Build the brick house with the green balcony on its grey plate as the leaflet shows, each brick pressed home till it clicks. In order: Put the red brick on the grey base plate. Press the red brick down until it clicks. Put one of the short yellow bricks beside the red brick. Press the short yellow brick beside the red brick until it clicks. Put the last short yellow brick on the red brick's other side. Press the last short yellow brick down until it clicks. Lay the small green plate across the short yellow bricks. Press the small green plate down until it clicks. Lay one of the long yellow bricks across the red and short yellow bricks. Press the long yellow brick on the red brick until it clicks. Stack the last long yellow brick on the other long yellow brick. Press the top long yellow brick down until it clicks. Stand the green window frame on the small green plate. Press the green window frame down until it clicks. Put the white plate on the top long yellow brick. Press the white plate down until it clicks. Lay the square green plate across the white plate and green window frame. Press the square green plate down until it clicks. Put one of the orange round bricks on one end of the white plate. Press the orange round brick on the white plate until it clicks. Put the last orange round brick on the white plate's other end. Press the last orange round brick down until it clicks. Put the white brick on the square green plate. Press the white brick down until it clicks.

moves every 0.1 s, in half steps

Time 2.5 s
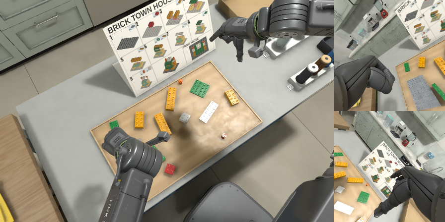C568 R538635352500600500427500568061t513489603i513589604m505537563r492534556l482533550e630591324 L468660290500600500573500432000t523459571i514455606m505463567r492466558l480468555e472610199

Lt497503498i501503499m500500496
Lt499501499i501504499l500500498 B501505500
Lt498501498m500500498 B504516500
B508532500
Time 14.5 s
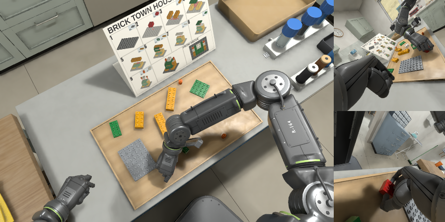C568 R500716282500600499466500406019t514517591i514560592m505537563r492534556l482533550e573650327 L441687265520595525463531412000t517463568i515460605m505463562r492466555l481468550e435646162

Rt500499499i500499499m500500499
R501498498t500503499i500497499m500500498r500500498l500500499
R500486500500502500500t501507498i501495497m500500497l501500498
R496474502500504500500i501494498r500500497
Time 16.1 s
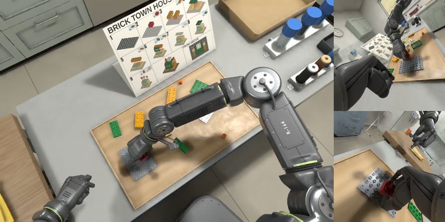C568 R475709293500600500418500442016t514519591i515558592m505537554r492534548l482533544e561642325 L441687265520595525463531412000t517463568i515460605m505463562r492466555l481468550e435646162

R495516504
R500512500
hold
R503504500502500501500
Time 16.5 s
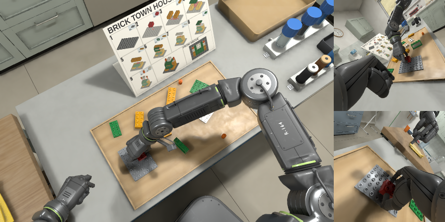C568 R474711293501600500417500444017t514519591i515558592m505538553r491535547l482534543e560643324 L441687265520595525463531412000t517463568i515460605m505463562r492466555l481468550e435646162

hold
hold
hold
R502504497500504503500
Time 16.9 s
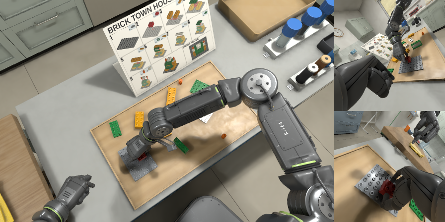C568 R474712293500600500417500444017t514519591i515558592m505538553r491535547l482534543e560643324 L441687265520595525463531412000t517463568i515460605m505463562r492466555l481468550e435646162

R502508497500506503500
R502510497
R501508498
R503508500
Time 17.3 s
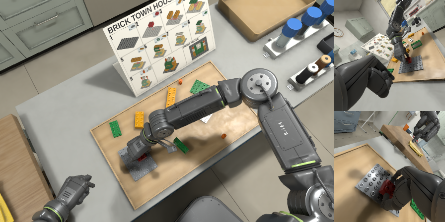C568 R474713293499600500416499446017t514519591i515558592m505538553r491535547l482534543e560643324 L441687265520595525463531412000t517463568i515460605m505463562r492466555l481468550e435646162

R503506500
R503506500
hold
hold
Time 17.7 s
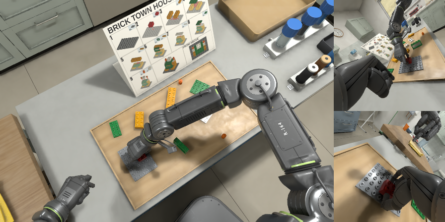C568 R474714293499600500415499447017t514519591i515558592m505538553r491535547l482534543e560644324 L441687265520595525463531412000t517463568i515460605m505463562r492466555l481468550e435646162

hold
Rt500503499i500495499
R503500500t500500501i500499500
R503498500t500499500i500501500
R501496498t500498500i500502500
R501494498t500497500i500502500
R503486500502502501500t500499500i500499500 L506500502
R504468501502506501500t499495500i499505500m500500501r500500501l500500501 L525508516
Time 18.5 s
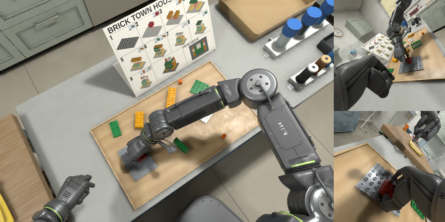C568 R474713293499600500415499447021t514516591i514561592m505538553r491535547l482534543e560643324 L441687265520595525463531412000t517463568i515460605m505463562r492466555l481468550e435646162

R512448504500514500500t499491502i499511502m500499504r500498502l500499503 L548516536
R530436517500526500500t499486508i499516508m500500505r500499505e538448509 L574526558e493500557
R553438532500536500500t500486512i499518513m500500505r500500504l501499504e563442509 L591532575e497496578
R573452547500544500500t501487511i500512511m500500505r500500503e584446511 L602536584e500494590
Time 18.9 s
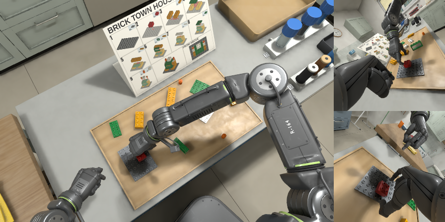C568 R477705295499600501410500457042t513503599i513577601m505538557r491534551l482533546e566636326 L449691272520595525463531412000t517463568i515460605m505463562r492466555l481468550e435646169

R587470555497548500500i500505505m500499504l501499502e597464510 L608540586e502494598
R593484556497548500500t500496502i500501501m500499503r500500502l500500501 L608542586e507490608
R594494558498550499500l500500502 L603544582
R596498559498550499500m500500501r500500502 L584546568
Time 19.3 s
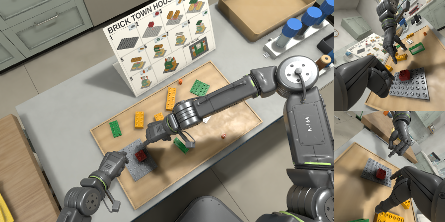C568 R491701305499600500402499482053t513495605i513584605m505536562r491534554l482533548e582632327 L466698286520595525463531412000t517463568i515460605m505463562r492466555l481468550e435645185

R593498559500550500500e606510494 L563546549
R593498559500550500500r500500501 L537538527
R593498559500550500500 L519528512
R593500559498550499500 L507518500
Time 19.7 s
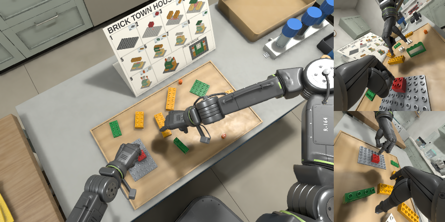C568 R505701314498600500400498509053t513495605i513584605m505537562r491534555l482533550e600634326 L474704293520595525463531412000t517463568i515460605m505463562r492466555l481468550e437645194

R593500559500548497500
R593498559500548497500 L501502498
R593498559501550498500
R595498560501550498500
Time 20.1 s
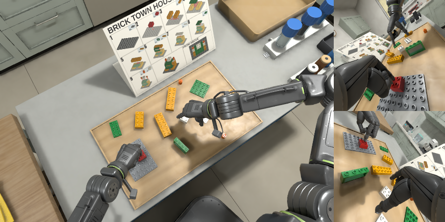C568 R520701324499600500406499535053t513495605i513584605m505537562r491534555l482533550e616639320 L474705293520595525463531412000t517463568i515460605m505463562r492466555l481468550e437646195

R594498558500550500500
R594498558500550500500
R593498559501550498500
R593498559500550497500
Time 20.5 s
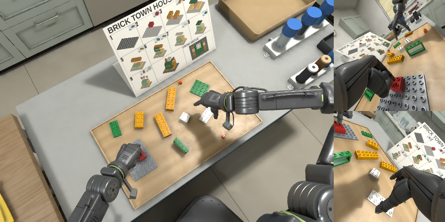C568 R535701334499600500420499559053t513495605i513584605m505537562r491534555l482533550e629644313 L474705293520595525463531412000t517463568i515460605m505463562r492466555l481468550e438646195

R593498559500550497500
R593498559500550500500e547528453
R593498559501550498500
R593502559501550498500
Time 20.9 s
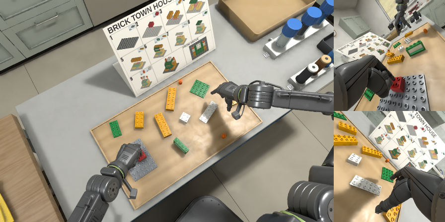C568 R550701344499600500439499579053t513495605i513584605m505537562r491534555l482533550e637648305 L474705293520595525463531412000t517463568i515460605m505463562r492466555l481468550e438646195

R590508557501548498500
R574520545501540498500
R552528531500530500500
R528530516
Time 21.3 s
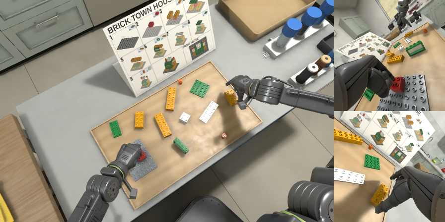C568 R562703352499600500458500591053t513495605i513584605m505537562r491534555l482533550e641651301 L474705293520595525463531412000t517463568i515460605m505463562r492466555l481468550e438646195

R512524507
hold
hold
hold
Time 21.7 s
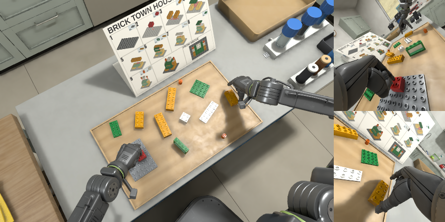C568 R563707353499600500462500592053t513495605i513584605m505537562r491534555l482533550e641650301 L474705293520595525463531412000t517463568i515460605m505463562r492466555l481468550e437646195

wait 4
R498498496 L499498494
hold
hold
hold
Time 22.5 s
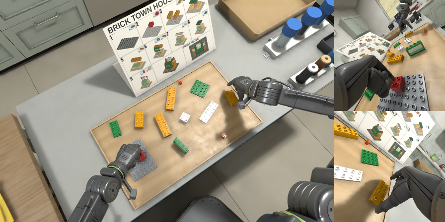C568 R563707353499600500462500592053t513495605i513584605m505537562r491534555l482533550e641650301 L474705293520595525463531412000t517463568i515460605m505463562r492466555l481468550e437646195

hold
L498510499
L497520498
L497528498
R500500497 L499530494
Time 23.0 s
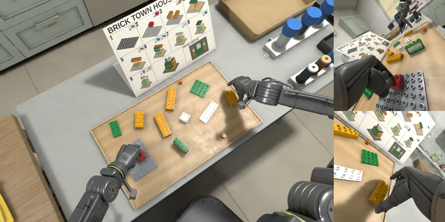C568 R563707353499600500461500592053t513495605i513584605m505537562r491534555l482533550e641650301 L473708293520595525463531412000t517463568i515460605m505463562r492466555l481468550e438648195

R500510497501502498500 L499526494
R498524496 L498528493
R497534498 L498528493
R497538498t500502500i500499500
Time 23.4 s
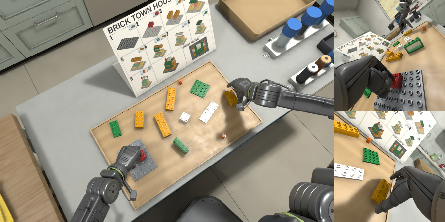C568 R563709352500600501462500593053t513495605i513584605m505537562r491534555l482533550e640650302 L473709292520594526463532413000t517463568i515459605m505463562r492466555l481468550e438650194

R497532500t500504497i500497499 L500516500
R497522500t500504497 L502504501i500502499
R497512500t500504495i500496496 L500490503
Rt500504494i500495494 L502480501i500503499
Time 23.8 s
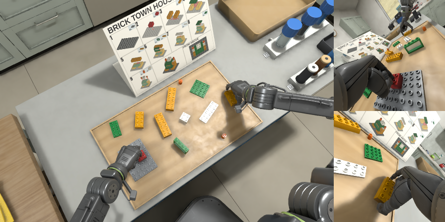C568 R563714353500600500462500593046t513500602i513580604m505537562r491534555l482533550e639649303 L473709293520595525463532412000t517463568i515459605m505463562r492466555l481468550e438650194

Rt500505494i500496494 L500480500
Rt500506493i500496494 L502482497
Rt500503500i500498501 Li500499500
Rt500505502i501493503m500500499r500500499l500500499
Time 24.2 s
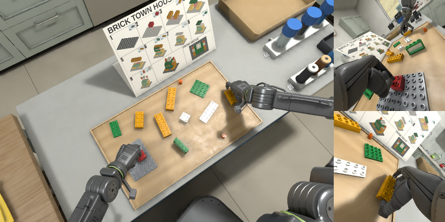C568 R563714353500600500462500593040t513505595i513577598m505537562r491534555l482533550e640650303 L473706293520595525463531412000t517463568i515461604m505463562r492466555l481468550e437648194

Rt500508503i501487503m500500497r500500498l501500498
Rt500510501i501487501 Li500499501
Rt500511499i500488499m500500497r500500498l501501498 Li500499500
Rm500500497r500500498l501500498
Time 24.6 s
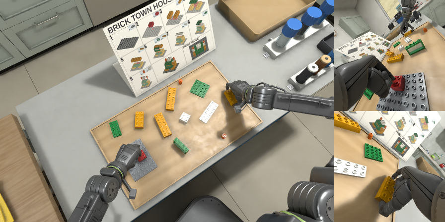C568 R563714353500600500462500593039t513504598i513575601m505537559r491534553l482533548e640649303 L473706293520595525463531412000t517463568i515461604m505463562r492466555l481468550e437648194

Rr500500498 Li500498501
Ri501488499m500500497r500500498l500500498 Li500501500
Li500501500
Rt500508499m500500498r500500498l500500498 Li499500500
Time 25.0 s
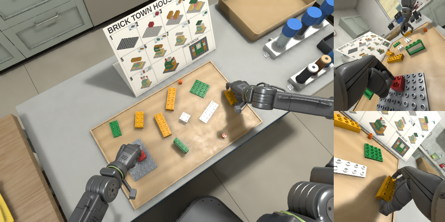C568 R563714353500600500462500593038t513506598i512577601m505537556r492534551l482533545e640649303 L473706293520595525463531412000t517463567i515461604m505463562r492466555l481468550e437648194

R500490497m500500498r500500498l500501498 L493486490i500499500
R500478497500498500500 L480464480
R486464489500490500500 L459448462
R464456475500476500500m500501499r500501498l500501499 L433442440e485490424
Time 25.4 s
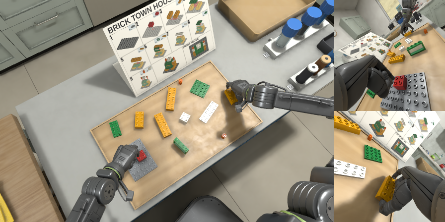C568 R563712353500600500461500592038t513506598i512577600m505537554r492534549l482534544e640650302 L471703291520595525463531412000t517463567i515460604m505463562r492466555l481468550e436647191

R437456461500464500500 L413444423
R417466451500456500500 L400448413
R406476445500452500500 L397452411
R402484444500450500500 L395454410
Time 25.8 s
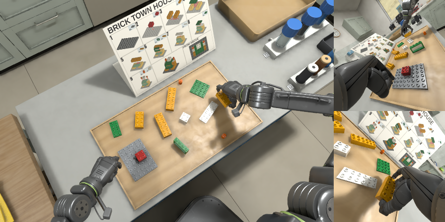C568 R551706346500600500443500582039t513506598i512577600m505538553r492535547l482535543e636648306 L456694279520595525463531412000t517463567i515460604m505463562r492466555l481468550e435647175

R401488442500448500500t499508499r500501500 L403458416e503498422
R401488442500448500500 L416464425
R401488442499448502500 L439474445
R401488442499448502500 L465484467
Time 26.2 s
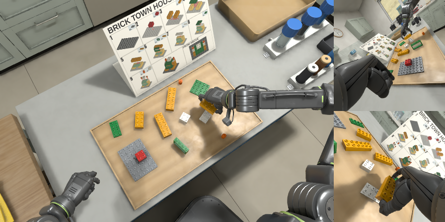C568 R536704337501600500422500563039t513506598i512577600m505538553r492536547l482535543e627644314 L443688267520595525463531412000t517463567i515460604m505463562r492466555l481468550e435647164

R399490442499448502500
R400490443499450502500
R401490442500450500500
R401488442500450500500e407472538
